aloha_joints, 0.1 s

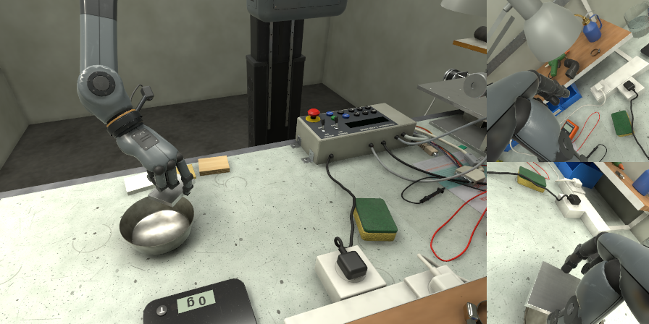R joints 64 89 -115 78 3 34 77, 525 -467 99, -2 6 -100, 80 61 2, 37, tips 16 7 124, 26 77 125, 6 44 64, -13 42 57. L joints 94 45 -58 96 -112 94 -112, 530 -33 438, 0 0 -100, -100 0 0, 96, tips 17 13 122, 29 -106 123, 6 -107 125, -18 -107 121. Torso joints 755. Camera 1016 -446 488, -79 21 -58, 28 96 -3
[1.647, 0.782, -1.013, 1.677, -1.946, 1.646, -1.959, 1.00, 0.017, 0.013, 0.122, 0.029, -0.106, 0.123, 0.006, -0.107, 0.125, -0.018, -0.107, 0.121, 1.116, 1.550, -2.005, 1.360, 0.052, 0.595, 1.352, 0.39, 0.016, 0.007, 0.124, 0.026, 0.077, 0.125, 0.006, 0.044, 0.064, -0.013, 0.042, 0.057, 0.755]

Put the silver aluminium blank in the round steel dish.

[1.646, 0.784, -1.012, 1.679, -1.945, 1.646, -1.959, 1.00, 0.017, 0.013, 0.122, 0.029, -0.106, 0.123, 0.006, -0.107, 0.125, -0.018, -0.107, 0.121, 1.071, 1.458, -1.991, 1.175, 0.116, 0.668, 1.330, 0.23, 0.018, 0.022, 0.123, 0.025, 0.063, 0.122, 0.006, 0.044, 0.064, -0.013, 0.042, 0.058, 0.755]
